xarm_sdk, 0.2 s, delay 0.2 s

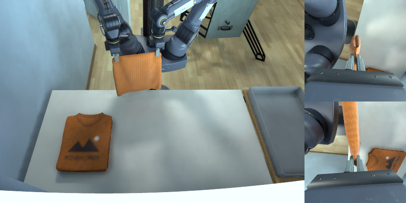R 293 -218 367, 0 -1 -100, 98 18 0, 8. L 252 6 367, 0 0 -100, 98 17 0, 7. Base. Camera 1072 -81 1132, -54 5 -84, 4 100 3
right.set_servo_cartesian([292.7, -217.7, 366.6, 179.9, 0.3, 100.1])
right.set_gripper_position(60)
left.set_servo_cartesian([252.1, 6.1, 366.6, -180.0, 0.1, 100.1])
left.set_gripper_position(52)
base.move(0.0, 0.0, 0.0)

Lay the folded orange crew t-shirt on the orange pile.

right.set_servo_cartesian([293.3, -218.3, 366.6, 179.9, 0.3, 100.0])
right.set_gripper_position(48)
left.set_servo_cartesian([252.7, 5.6, 366.8, -180.0, 0.0, 99.9])
left.set_gripper_position(45)
base.move(53.2, -84.9, -3.8)
